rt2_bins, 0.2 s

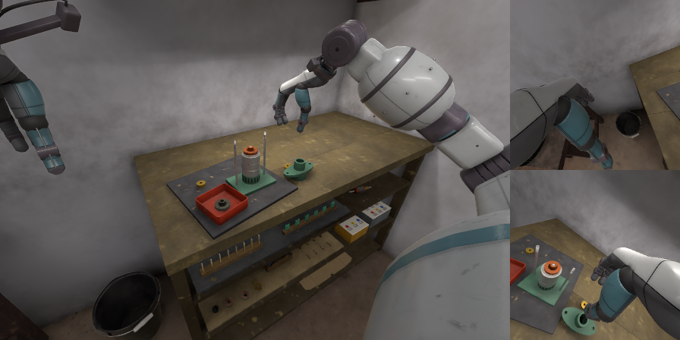R 551 -663 212, 3 0 -100, 97 -25 3, 55, tips 21 20 153, 34 95 154, 9 96 154. L 721 -109 283, 0 0 -100, -100 0 0, 119, tips 22 14 152, 30 -130 154, 6 -130 154. Camera 233 -71 450, 52 -67 -53, -79 -61 0

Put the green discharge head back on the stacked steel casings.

0 115 110 105 128 128 129 137 128 128 128 128 128 128 128 128 128 128 128 128 128 128 128 0 128 128 128 128 128 128 128 128 128
